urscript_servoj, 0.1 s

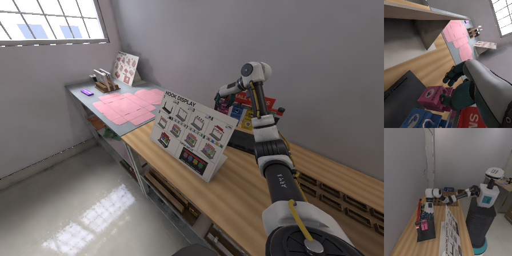R joints 60 51 82 63 -100 -48, 555 -522 218, 21 -22 -95, 74 67 1, 25, tips 15 27 125, 24 67 126, 6 67 125, -10 40 66, -22 39 60. Torso joints 250. Base. Head -31 33. Camera 128 -52 539, 65 -43 -62, -51 -86 6
servoj([1.0411, 0.8941, 1.4363, 1.1006, -1.7459, -0.8291])
rq_move(188)
set_thumb([0.015, 0.027, 0.125])
set_index([0.024, 0.067, 0.126])
set_middle([0.006, 0.067, 0.125])
set_ring([-0.010, 0.040, 0.066])
set_little([-0.022, 0.039, 0.060])
set_torso([0.250])
set_base([0.000, 0.000, 0.0000])
set_head([-0.5379, 0.5679])

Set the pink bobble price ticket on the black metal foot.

servoj([1.0617, 0.9462, 1.4678, 1.2002, -1.7787, -0.6969])
rq_move(206)
set_thumb([0.015, 0.031, 0.124])
set_index([0.023, 0.064, 0.125])
set_middle([0.006, 0.065, 0.125])
set_little([-0.021, 0.039, 0.060])
set_base([0.000, 0.000, -0.0002])
